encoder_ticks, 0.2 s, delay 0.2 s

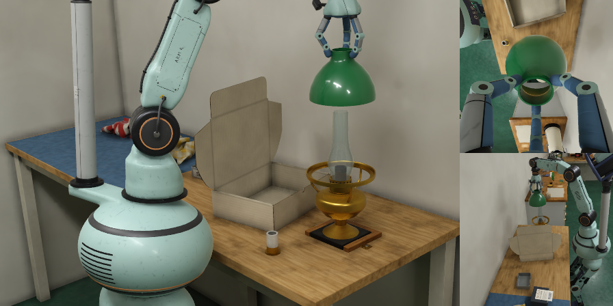R joints 38 14 69 4 93 4, 389 -288 1293, 0 0 -100, 75 -67 0, 54, tips 0 -35 146, 29 17 146, -32 18 146. Torso joints 299. Base. Camera -1085 -1191 1592, 71 63 -31, 65 -76 -5
2484,2202,2828,2089,3105,2091,54,0,-35,146,29,17,146,-32,18,146,299,0,0,2048

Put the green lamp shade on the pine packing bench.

2393,2326,2652,2080,3153,2276,39,0,-23,142,16,10,141,-16,8,140,298,0,0,2048
